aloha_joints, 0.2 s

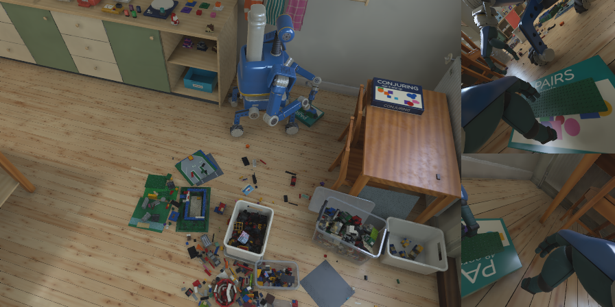R joints -14 20 -27 123 -8 -72 50, 395 -155 156, -1 15 -99, 96 -29 -6, 60, tips 15 9 124, 21 84 125, 4 84 125. L joints 27 25 -44 76 75 -73 -80, 444 52 99, -4 -1 -100, 33 94 -2, 74, tips 15 -3 124, 21 -91 125, 4 -91 125. Torso joints 43. Base. Camera -421 -1990 2138, 4 59 -80, 100 -6 1
[0.471, 0.428, -0.760, 1.319, 1.313, -1.269, -1.397, 0.77, 0.015, -0.003, 0.124, 0.021, -0.091, 0.125, 0.004, -0.091, 0.125, -0.251, 0.346, -0.466, 2.146, -0.146, -1.264, 0.870, 0.63, 0.015, 0.009, 0.124, 0.021, 0.084, 0.125, 0.004, 0.084, 0.125, 0.043, 0.000, 0.000, 0.000]

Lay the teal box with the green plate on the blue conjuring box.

[0.467, 0.430, -0.755, 1.322, 1.311, -1.262, -1.385, 0.76, 0.015, -0.003, 0.124, 0.021, -0.091, 0.125, 0.004, -0.091, 0.125, -0.224, 0.402, -0.505, 2.150, -0.135, -1.276, 0.939, 0.63, 0.016, 0.009, 0.124, 0.021, 0.084, 0.125, 0.004, 0.085, 0.125, 0.043, 0.000, 0.000, 0.000]
